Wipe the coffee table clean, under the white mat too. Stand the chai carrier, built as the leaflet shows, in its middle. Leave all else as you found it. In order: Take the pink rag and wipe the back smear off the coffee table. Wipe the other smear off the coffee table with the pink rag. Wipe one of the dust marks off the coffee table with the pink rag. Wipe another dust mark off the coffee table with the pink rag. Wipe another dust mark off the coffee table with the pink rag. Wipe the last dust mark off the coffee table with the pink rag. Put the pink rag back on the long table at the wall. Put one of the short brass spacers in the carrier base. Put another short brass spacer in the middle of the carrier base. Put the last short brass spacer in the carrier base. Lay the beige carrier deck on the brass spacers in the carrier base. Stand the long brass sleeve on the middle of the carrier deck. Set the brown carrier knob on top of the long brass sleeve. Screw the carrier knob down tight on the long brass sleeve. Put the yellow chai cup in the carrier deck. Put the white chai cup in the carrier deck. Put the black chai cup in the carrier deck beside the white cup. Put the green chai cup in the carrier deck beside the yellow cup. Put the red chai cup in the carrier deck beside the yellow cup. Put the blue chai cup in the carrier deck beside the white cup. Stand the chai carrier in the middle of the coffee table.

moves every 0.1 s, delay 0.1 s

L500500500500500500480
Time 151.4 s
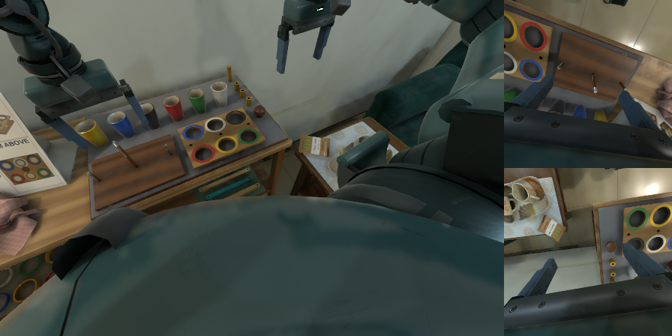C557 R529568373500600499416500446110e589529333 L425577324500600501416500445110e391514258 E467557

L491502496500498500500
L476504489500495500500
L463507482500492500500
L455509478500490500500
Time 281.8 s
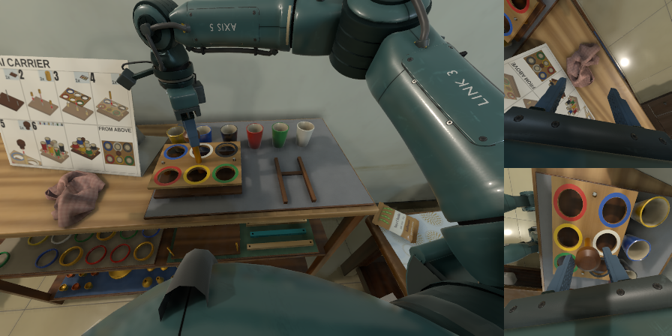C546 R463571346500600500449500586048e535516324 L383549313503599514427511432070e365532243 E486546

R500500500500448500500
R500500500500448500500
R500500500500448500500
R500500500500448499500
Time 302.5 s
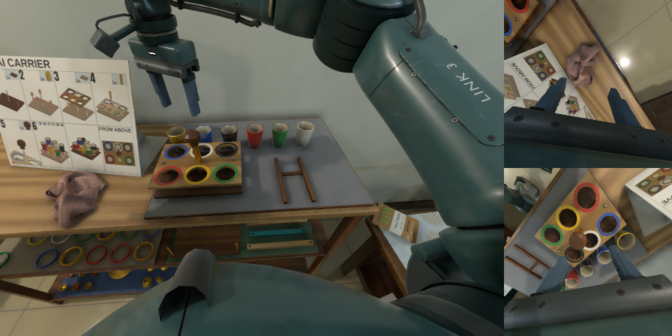C546 R459554351501600505410498543070e528512321 L383549313503599514427511432070e365532242 E486546

R485495520510487497500
R483498522511486498500
R482499524511486498500
R482501523511486498500
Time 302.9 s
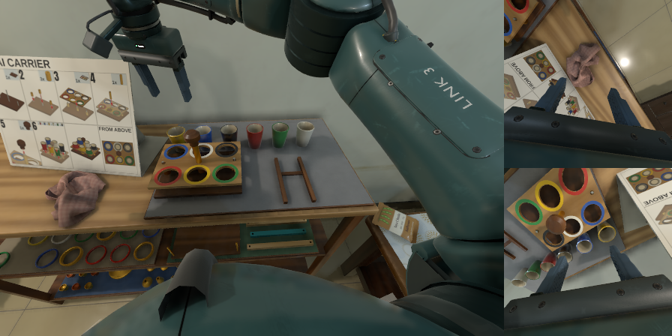C546 R452552361502598521403497523070e518512316 L383549313503599514427511432070e365532242 E486546

R482503521511486498500
R484506519511487498500
R486512517510488498500
R487523515506491498500
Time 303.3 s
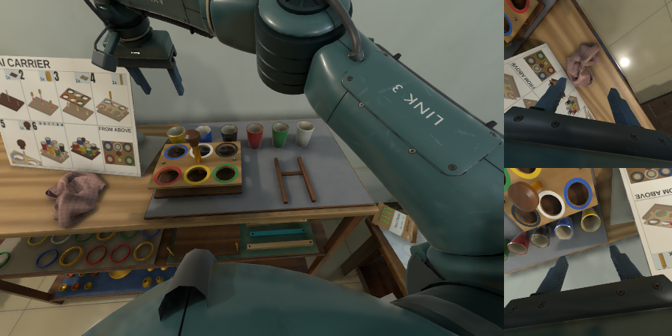C546 R445554370499593536400499502070e509515313 L383549313503599514427511432070e365532243 E486546

R489534513503495499500
R492543508
R497546504
R500540501
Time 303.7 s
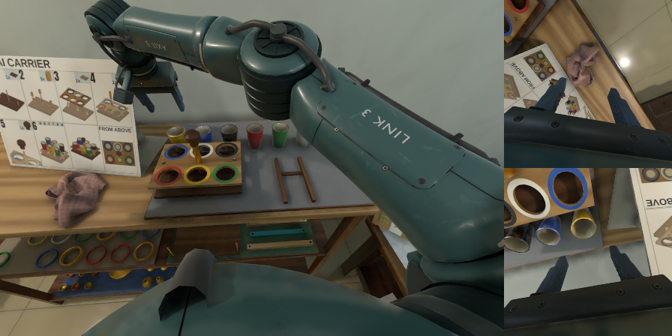C546 R441570374498592540400500495070e506523313 L383550313503599514427511432070e365532242 E486546

R500531500
R500517499
hold
R500500500
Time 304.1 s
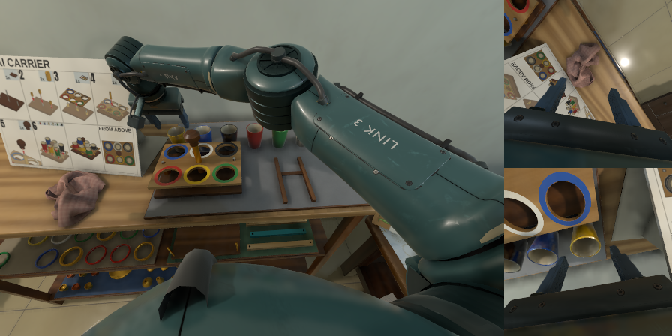C546 R441581374498592540400500495070e507529316 L383549313503599514427511432070e365532242 E486546

hold
R500501500
R501507501
R501514502
R501517502501500500500
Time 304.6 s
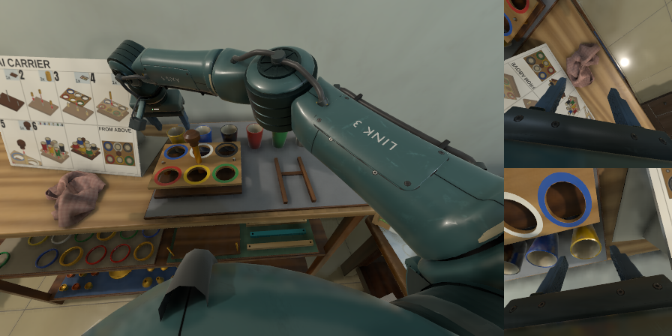C546 R441585375498592540400500495070e507531316 L383549313503599514427511432070e365532242 E486546

R501515501501500501460
R501509500500500501460
R500505500500500500460
R499502500500500500460
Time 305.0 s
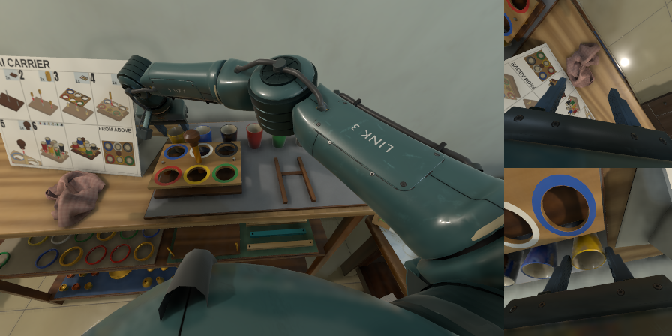C546 R442589375498591541400500495053e508533317 L383549313503599514427511432070e365532243 E486546

R499502500500500500490
R499502500499500500490
R499502500499500500490
hold
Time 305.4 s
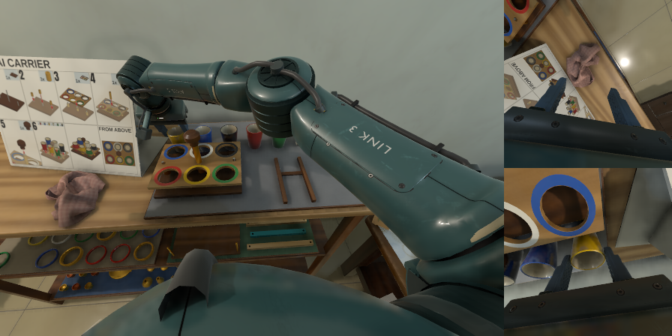C546 R442589375498591541400500496053e508533316 L383549313503599514427511432070e365532243 E486546

hold
hold
R500486499
R500468500
R501453501
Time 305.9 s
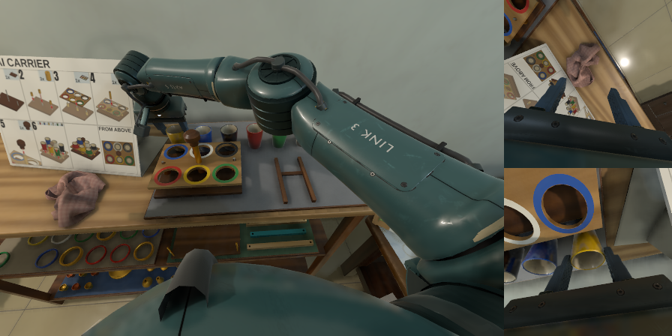C546 R442585375498591540400500495053e508532316 L383550313503599513427511432070e365532242 E486546

R500448499
R500446500
R500448499
R501452498501500500500
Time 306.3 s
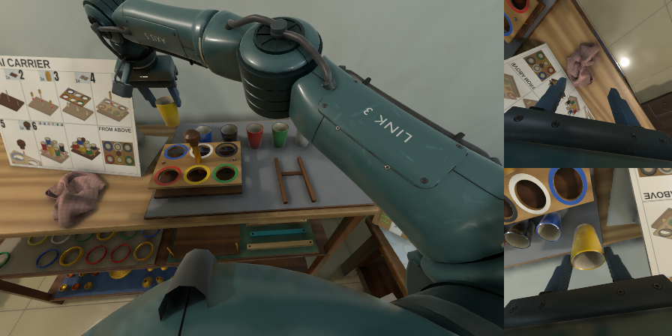C546 R442562375498592540400500495053e505523312 L383549313503599514427511432070e365532242 E486546

R503461496e490490488
R503479497e496496496
R501495500
R500500501
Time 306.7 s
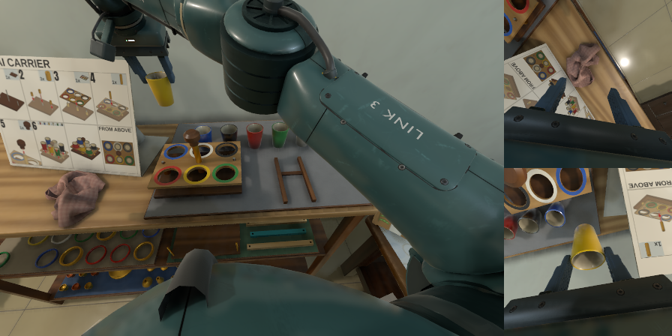C546 R442548374497591541400499495053e501518307 L383549313503599514427511432070e365532242 E486546

hold
hold
R500503492
R501507483
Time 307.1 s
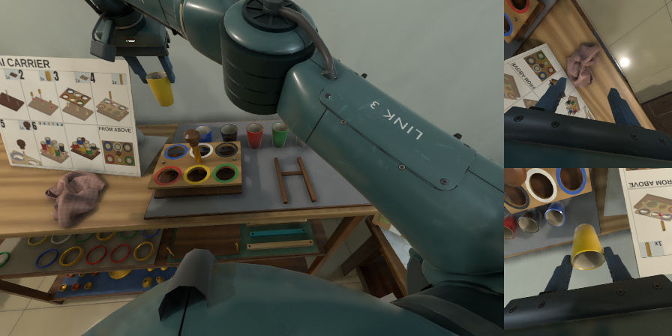C546 R442548373498591541400499495053e501518307 L383549313503599514427511432070e365532243 E486546

R503508479
R503511472
R503516460
R504520451
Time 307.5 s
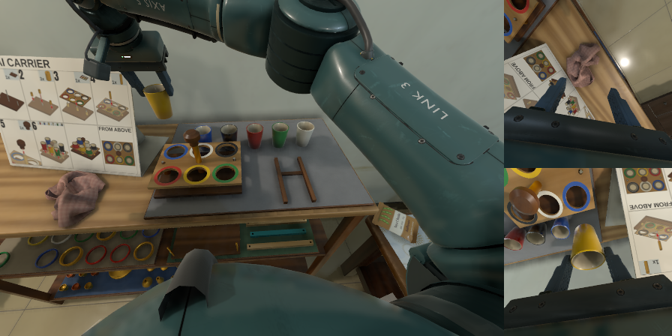C546 R443553362498591542400499496053e513516315 L383549313503599514427512432070e365532242 E486546

R505521448
R508522451498500499500e513506508
R513524454
R521523466
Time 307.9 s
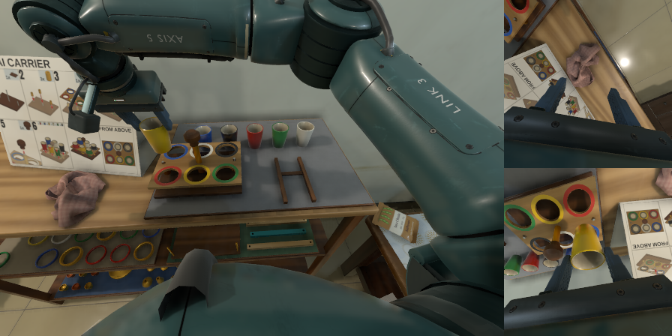C546 R447562341498591541400500496053e521517320 L383549313503599514427512432070e365532243 E486546

R531523481
R534520494
R532516502
R523511504
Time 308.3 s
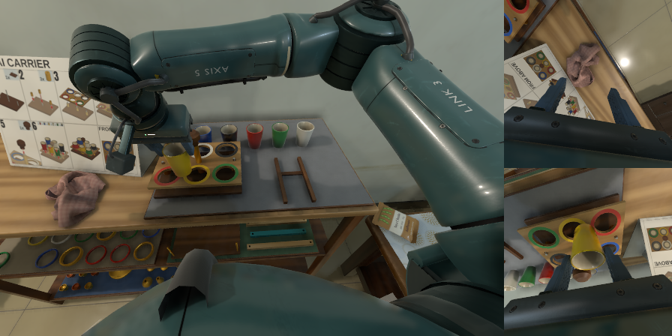C546 R460572333498591541400500495053e532519325 L383549313503599514427512432070e365532242 E486546

R511505502
hold
hold
hold
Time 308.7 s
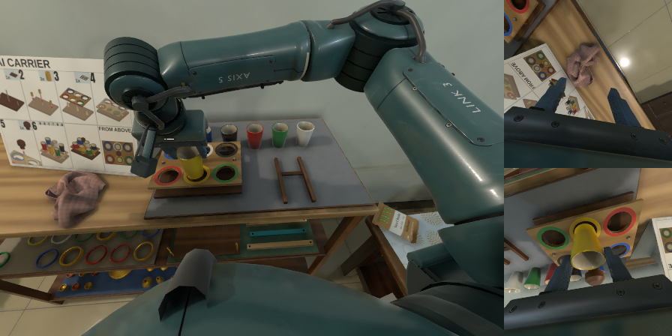C546 R464574334499591541400500496053e538521327 L383549313503599514427512432070e365532242 E486546

R500508504
R500516507500499500500
R500522506
R500523503
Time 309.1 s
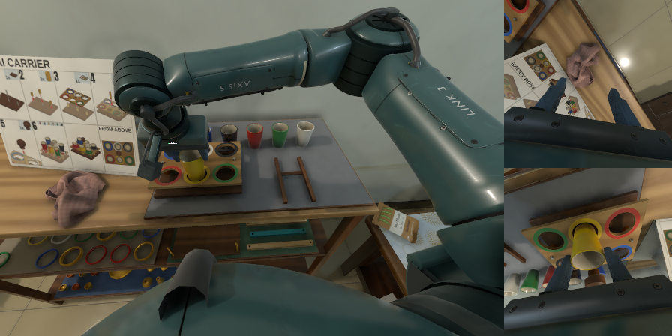C546 R464578336498591541400500495053e538523327 L383549313503599514427511432070e365532242 E486546

R500518501
R500513500
R500506499
R500502499
